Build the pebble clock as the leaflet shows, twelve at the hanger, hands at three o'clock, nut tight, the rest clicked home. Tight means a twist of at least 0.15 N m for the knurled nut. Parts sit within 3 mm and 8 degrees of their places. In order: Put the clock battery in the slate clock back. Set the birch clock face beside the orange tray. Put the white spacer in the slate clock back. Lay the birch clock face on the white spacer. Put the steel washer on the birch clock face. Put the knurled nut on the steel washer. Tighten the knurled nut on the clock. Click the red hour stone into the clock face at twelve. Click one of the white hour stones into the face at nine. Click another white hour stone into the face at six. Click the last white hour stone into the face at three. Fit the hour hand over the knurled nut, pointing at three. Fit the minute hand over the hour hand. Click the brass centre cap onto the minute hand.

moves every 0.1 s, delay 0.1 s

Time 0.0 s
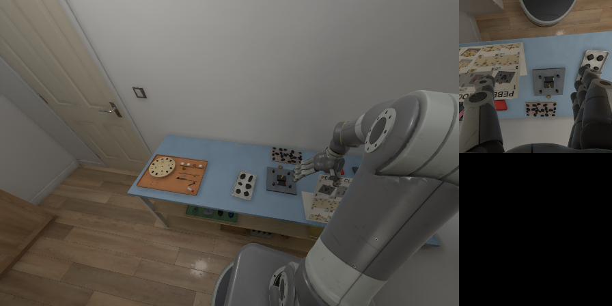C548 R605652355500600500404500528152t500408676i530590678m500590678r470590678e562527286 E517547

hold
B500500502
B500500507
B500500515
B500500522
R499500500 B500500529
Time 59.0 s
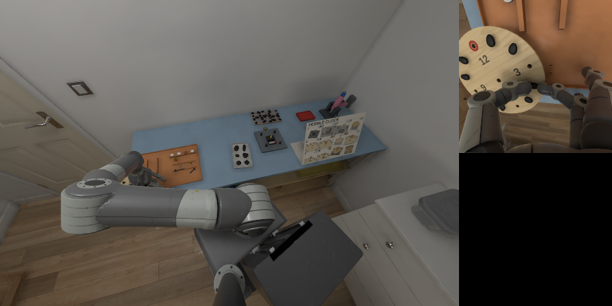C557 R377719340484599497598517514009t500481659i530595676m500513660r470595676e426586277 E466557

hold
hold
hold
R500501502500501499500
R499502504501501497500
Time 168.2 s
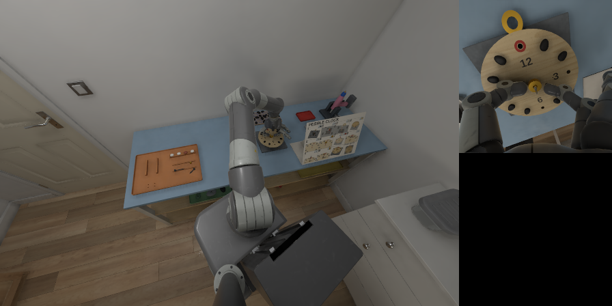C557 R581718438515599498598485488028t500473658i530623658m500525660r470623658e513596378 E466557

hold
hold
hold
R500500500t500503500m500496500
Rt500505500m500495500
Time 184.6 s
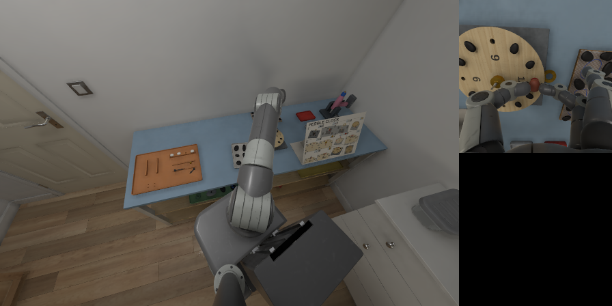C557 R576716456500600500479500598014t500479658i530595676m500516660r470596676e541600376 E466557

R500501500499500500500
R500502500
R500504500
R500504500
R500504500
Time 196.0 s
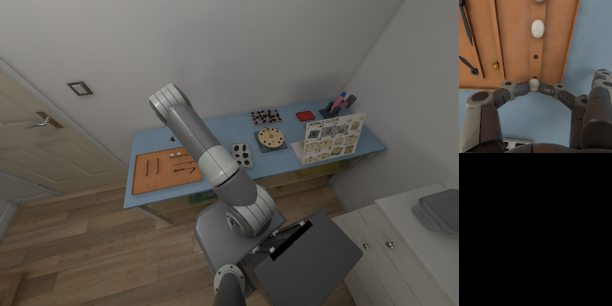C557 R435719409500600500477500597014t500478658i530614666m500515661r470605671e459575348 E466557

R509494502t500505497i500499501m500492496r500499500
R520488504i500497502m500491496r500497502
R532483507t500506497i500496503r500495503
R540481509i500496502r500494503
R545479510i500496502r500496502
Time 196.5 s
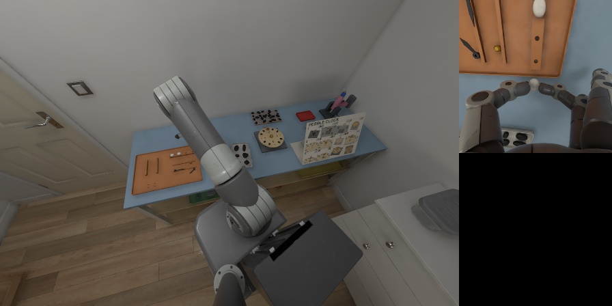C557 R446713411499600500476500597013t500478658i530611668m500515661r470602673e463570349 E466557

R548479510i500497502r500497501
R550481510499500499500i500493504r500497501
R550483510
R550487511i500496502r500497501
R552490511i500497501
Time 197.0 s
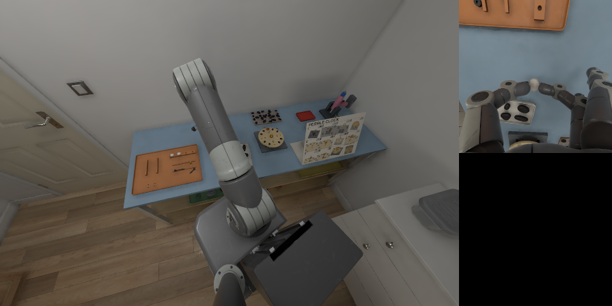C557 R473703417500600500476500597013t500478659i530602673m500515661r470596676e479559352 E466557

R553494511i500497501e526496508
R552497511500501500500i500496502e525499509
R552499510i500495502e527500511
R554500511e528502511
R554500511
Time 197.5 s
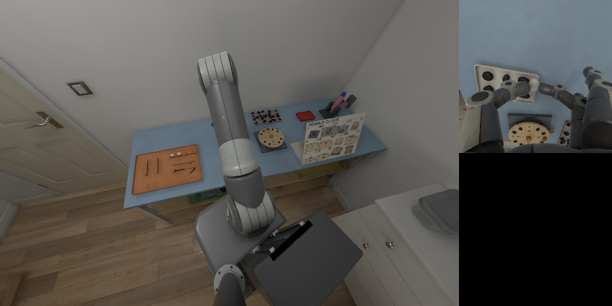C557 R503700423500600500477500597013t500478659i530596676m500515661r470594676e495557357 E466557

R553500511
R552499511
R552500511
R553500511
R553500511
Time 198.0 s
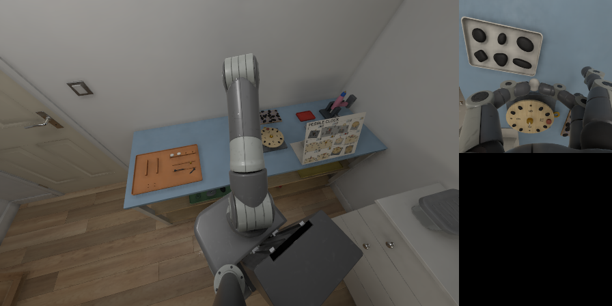C557 R532700429500600499477501597013t500478659i530595676m500515661r470594676e511560363 E466557

R553501511
R553502511
R553503511501501500500
R552505510
R552507510
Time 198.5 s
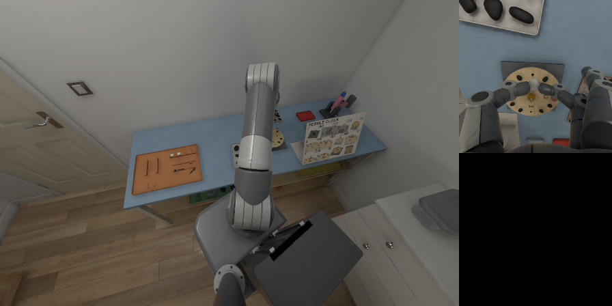C557 R562702436499600500478500597013t500478659i530595676m500515661r470594676e529567367 E466557

R552509511
R549510511
R546510509
R539509508
R532509506
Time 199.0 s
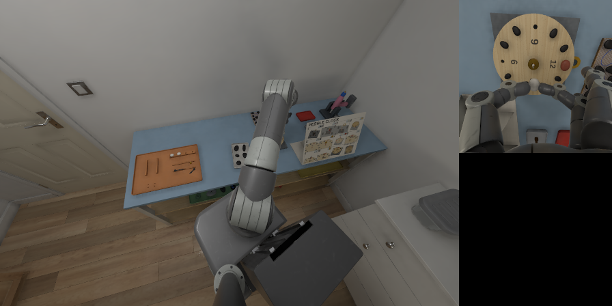C557 R587706441499600499478500597013t500478659i530595676m500515661r470594676e545582370 E466557

R523509505
R514509503
R506506501
hold
hold
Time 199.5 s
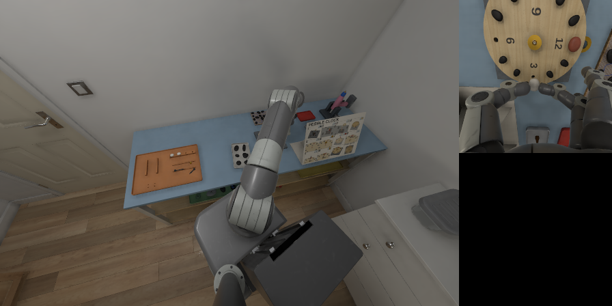C557 R598711443499600500478500597013t500478659i530595676m500515661r470594676e553592371 E466557

hold
R500503500
R500506500
R500508499
R500508499500501500500
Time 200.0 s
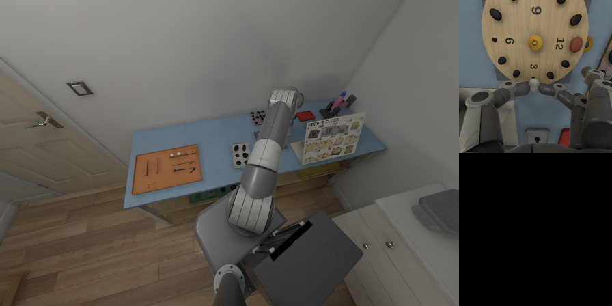C557 R598713443500600500478500597013t500478659i530595676m500515661r470594676e553593371 E466557

R500506499
R500504500
R500503500
R500502499
R500502499
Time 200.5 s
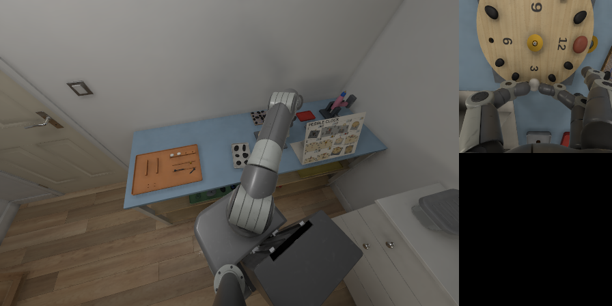C557 R598716443500600500479500598013t500478659i530595676m500515661r470594676e553595372 E466557

R500503500
R500504500
R500504500
hold
hold
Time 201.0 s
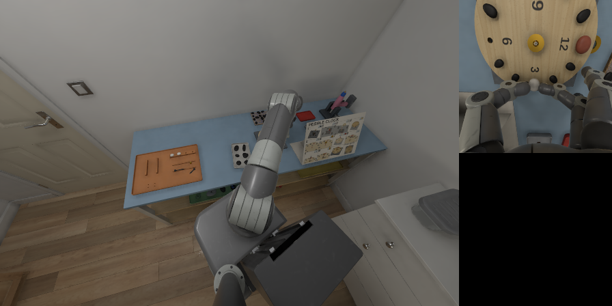C557 R599718443499600500479500598013t500478658i530595676m500515661r470594676e554596372 E466557

hold
Rt500507496i500501500m500489494r500501500
R500500501t500510495m500485492
R500501501m500484491
R500503501i500499500
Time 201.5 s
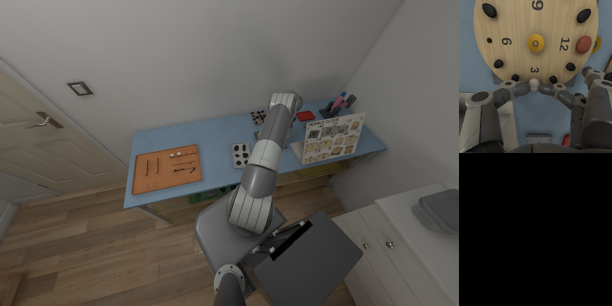C557 R599718443500600500479500598013t500479658i530596676m500515661r470596676e554597372 E466557

R500504500r500499500
R500505500
R500507501
R500508501
R500509500
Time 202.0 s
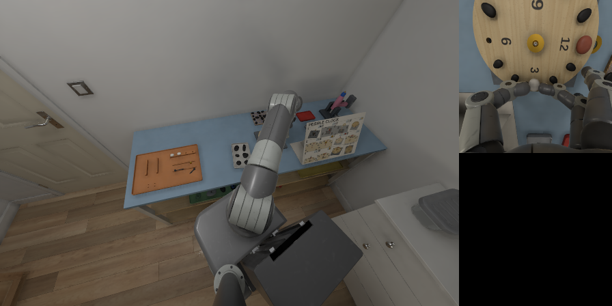C557 R599718443500600500479500598014t500478658i530595676m500515661r470594676e554597373 E466557

R500510500
R500510500
R500510500
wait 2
R500507501
R500504501
R500501501
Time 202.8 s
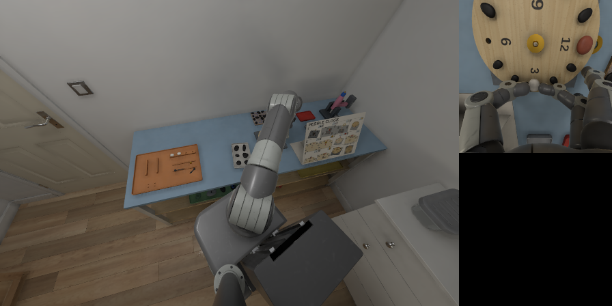C557 R599718443500600500479500598014t500478657i530595676m500515661r470594676e554597373 E466557

R500499500
hold
hold
Rt500507497m500487493
Rt500502499m500495498
Rt500499500m500501500
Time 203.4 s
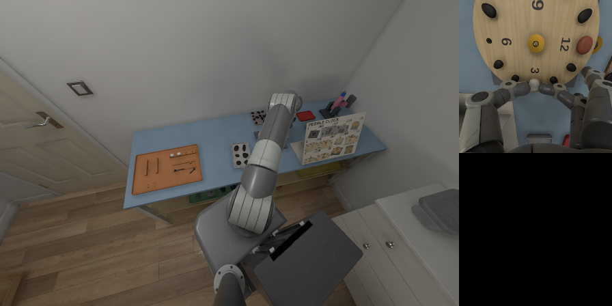C557 R599718443500600500479500598013t500479658i530595676m500515662r470594676e554597372 E466557

R500500501t500498500m500502500
Rt500496500m500504500
R500500500t500495500m500505500
Rt500494500i500514493m500509499r500514493
Rt500498500i500520489m500507499r500517491
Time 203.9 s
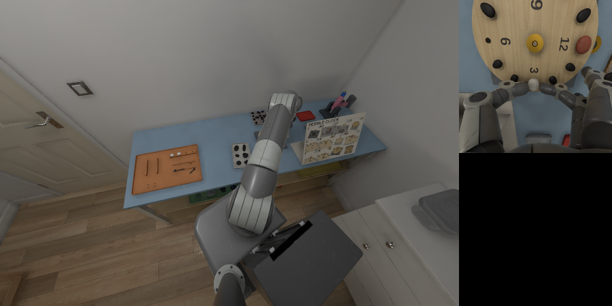C557 R598718443500600500479500598018t500476658i530595676m500518662r470594676e554597372 E466557

Ri500520488m500504499r500517490
Ri500516489r500516489
Ri500511491r500513490
Ri500507494r500509492
R500498500r500505496
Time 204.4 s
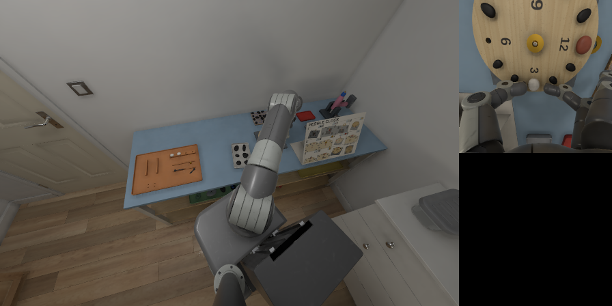C557 R598718443500600500479500598028t500473658i530621661m500525661r470619661e554597372 E466557

R497490499
R493481498i500501499r500501499
R479478496
R466480493499500500500r500501499e474468499
R456485491r500503497
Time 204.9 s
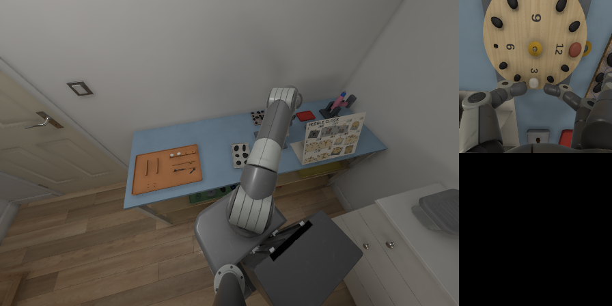C557 R594711442500600501479499598028t500473658i530624657m500525661r470622660e550589371 E466557

R451489490r500503497
R450492489r500504496
R450494489r500503497
R449495489
R448496490
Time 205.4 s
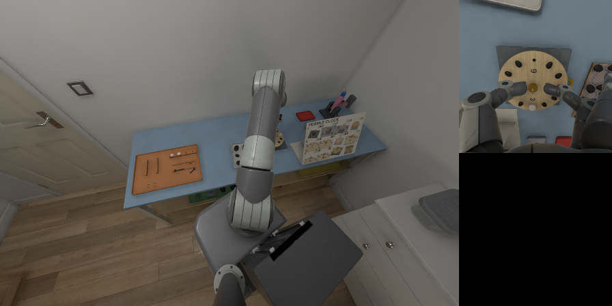C557 R568705436500600500479500598028t500473658i530624657m500525661r470621660e533572369 E466557

R449497490r500503497
R450498489499499500500
R449499489
R449500490r500503497
R449500489
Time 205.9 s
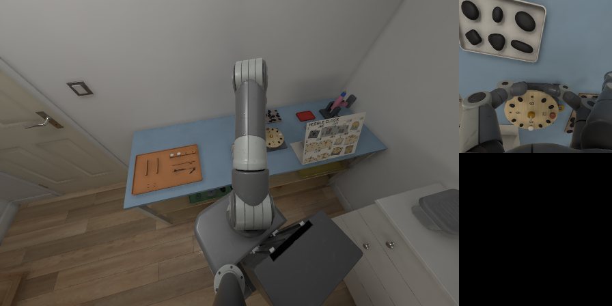C557 R539704430500600500478500598028t500473658i530624657m500525661r470619662e517563365 E466557

R449500489r500503497
R450500489r500503497
R450500490r500503497
R449500490
R449500489500499500500r500505496e467498489
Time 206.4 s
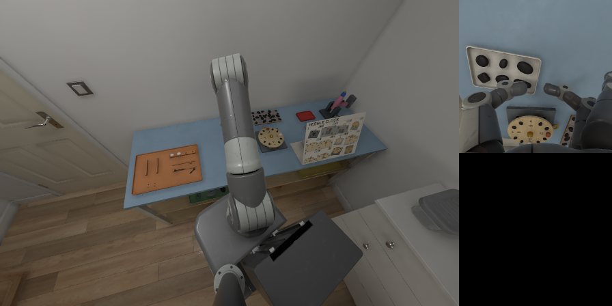C557 R513704425500600500478500598028t500473658i530624657m500525661r470616664e501559361 E466557

R449500489r500506495
R449500489
R450500490r500505496
R450500490r500505496
R449500489r500505496
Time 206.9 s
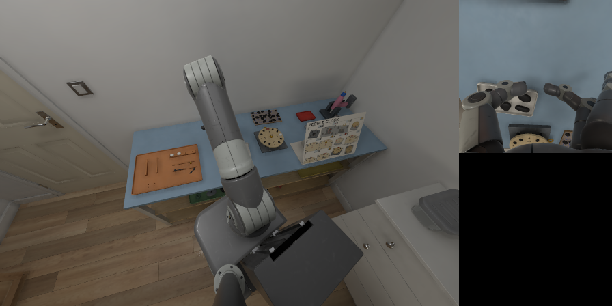C557 R482704418500600500477500597028t500473658i530624657m500525661r470619662e484559355 E466557

R449501489r500503497
R449502490
R449504490
R450506489r500501499
R450509489
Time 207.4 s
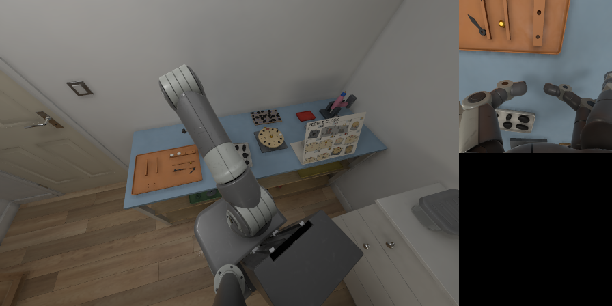C557 R456704413500600500477500597028t500473658i530624657m500525661r470624658e469562348 E466557

R451511490
R452513490
R454513490
R457513491
R464512493
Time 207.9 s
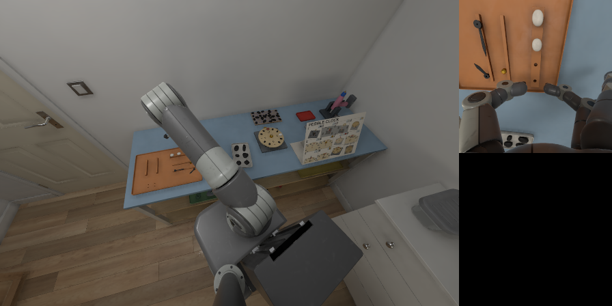C557 R426711406501600499477501597028t500473658i530624657m500525661r470624657e455572343 E466557

R472511494
R481511496
R489511497
R494507499
hold
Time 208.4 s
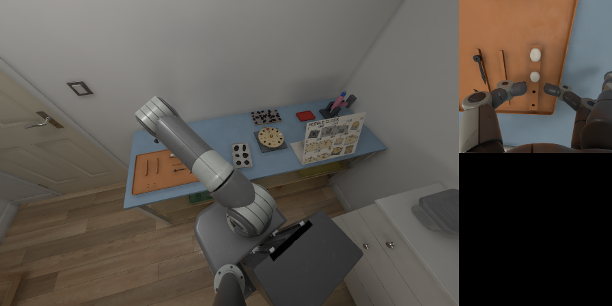C557 R412717403501600499477501597028t500473658i530624657m500525661r470624657e448581341 E466557

hold
hold
R501505500500499500500
R502511499
R502513499
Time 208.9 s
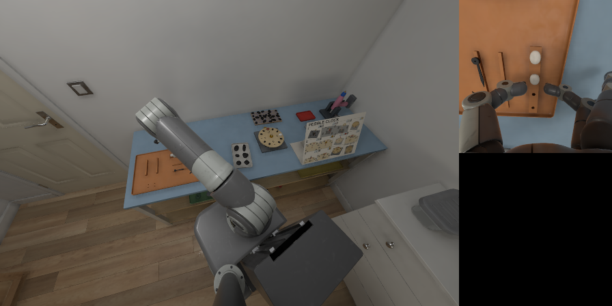C557 R412718403500600500477500597028t500473658i530624657m500525661r470624657e448582341 E466557

R501512500
R501510500
R500507500
R500504500
hold
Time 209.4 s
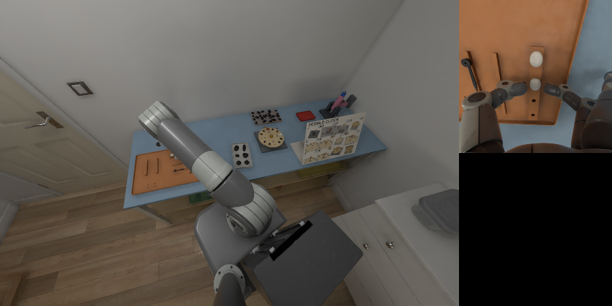C557 R412725403500600500476501597028t500473658i530624657m500525661r470624657e448586343 E466557

hold
hold
Rt500505500m500494500
hold
Rm500494500
Rt500503500m500494500
